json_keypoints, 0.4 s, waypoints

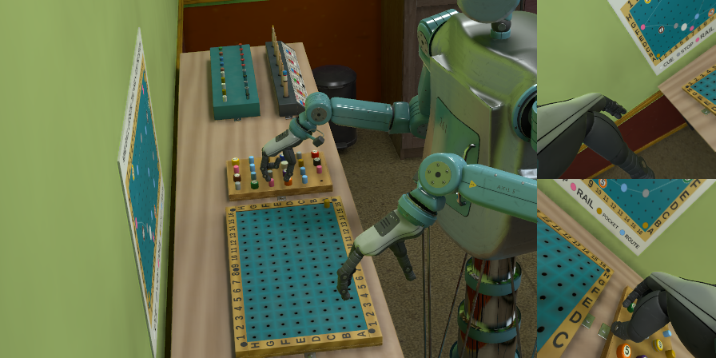R 387 -470 74, 6 -1 -100, 96 -28 6, 19, tips 15 24 124, 15 71 125, 6 44 72. L 416 344 328, 0 0 -100, -100 0 0, 96, tips 15 12 123, 21 -106 124, 4 -106 125. Base. Camera 815 1382 1189, -18 -84 -51, -97 25 -6
{"right": {"points": [380.5, -468.4, 194.1, 368.5, -464.2, 73.2, 406.0, -475.0, 75.4], "thumb": [14.8, 23.6, 124.2], "index": [14.8, 70.8, 125.4], "middle": [6.2, 44.5, 71.7]}, "left": {"points": [416.4, 343.8, 447.8, 358.3, 343.7, 327.8, 474.3, 343.9, 327.8], "thumb": [15.2, 12.0, 123.1], "index": [21.2, -105.7, 124.2], "middle": [4.1, -106.2, 125.3]}, "base": [0.0, 0.0, 0.000]}

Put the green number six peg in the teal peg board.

{"right": {"points": [427.8, -517.3, 184.8, 416.4, -513.5, 63.8, 453.4, -526.7, 66.3], "thumb": [15.0, 23.8, 124.2], "index": [14.6, 70.6, 125.4], "middle": [6.3, 43.3, 73.8]}, "left": {"points": [416.3, 343.8, 447.7, 358.2, 343.7, 327.8, 474.2, 343.9, 327.7]}, "base": [-0.1, -0.1, 0.000]}
